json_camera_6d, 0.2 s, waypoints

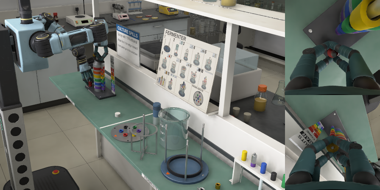R -255 -232 2190, 1 92 40, -100 1 -1, 0, tips 20 -3 130, 19 4 130, -19 4 130, -19 -2 130. L -355 -88 2376, 31 92 24, -15 30 -94, 0, tips 20 -2 126, 19 -7 132, -19 -4 129, -19 5 130. Base. Camera 925, 0 -91 -41
{"right": {"position": [-0.255, -0.232, 2.190], "rotation": [0.010, 0.403, -0.915, -1.000, 0.009, -0.007], "gripper": 0.000, "thumb": [0.020, -0.003, 0.130], "index": [0.019, 0.004, 0.130], "middle": [-0.019, 0.004, 0.130], "ring": [-0.019, -0.002, 0.130]}, "left": {"position": [-0.355, -0.088, 2.376], "rotation": [0.941, -0.254, -0.226, -0.146, 0.297, -0.944], "gripper": 0.000, "thumb": [0.020, -0.002, 0.126], "index": [0.019, -0.007, 0.132], "middle": [-0.019, -0.004, 0.129], "ring": [-0.019, 0.005, 0.130]}, "base": [0.000, 0.000, 0.000]}

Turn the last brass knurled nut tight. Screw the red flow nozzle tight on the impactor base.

{"right": {"position": [-0.255, -0.233, 2.189], "rotation": [-0.601, 0.322, -0.732, -0.799, -0.239, 0.551], "gripper": 0.000, "thumb": [0.019, 0.025, 0.110], "index": [0.019, -0.034, 0.097], "middle": [-0.019, -0.034, 0.097], "ring": [-0.019, 0.035, 0.096]}, "left": {"position": [-0.355, -0.087, 2.377], "rotation": [0.940, -0.257, -0.223, -0.143, 0.297, -0.944], "gripper": 0.000, "thumb": [0.019, -0.021, 0.112], "index": [0.019, 0.034, 0.096], "middle": [-0.019, 0.032, 0.099], "ring": [-0.019, -0.033, 0.097]}, "base": [0.000, 0.000, 0.000]}
